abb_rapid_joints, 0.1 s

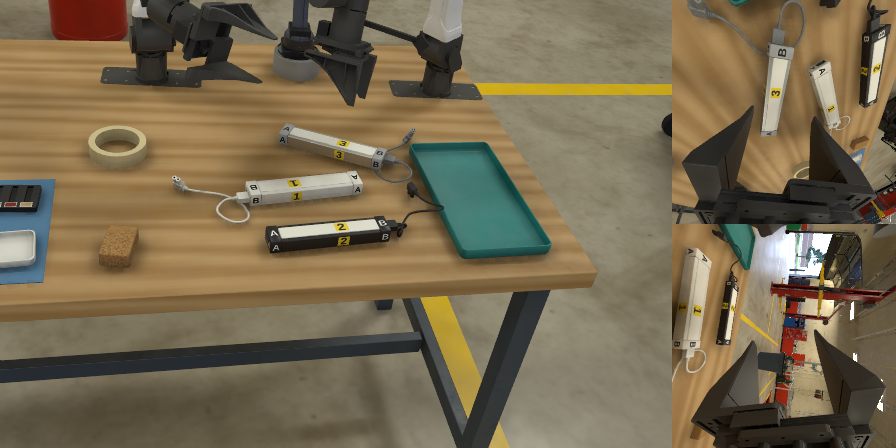R joints 12 -21 144 -24 56 70, 376 -101 220, 68 72 -13, -9 26 96, 75. L joints 52 4 102 59 97 -66, 316 76 124, 26 -12 -96, 86 -43 29, 75. Camera 1529 -186 815, -77 16 -62, 12 99 12
T_ROB_R: MoveAbsJ [11.8,-20.6,144.4,-24.4,55.5,70.4], vmax, fine, tool0;
T_ROB_R: g_MoveTo 75.0;
T_ROB_L: MoveAbsJ [51.7,4.0,102.1,58.8,97.5,-65.7], vmax, fine, tool0;
T_ROB_L: g_MoveTo 75.0;

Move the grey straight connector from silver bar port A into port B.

T_ROB_L: MoveAbsJ [52.0,1.6,98.0,63.4,97.7,-65.7], vmax, fine, tool0;
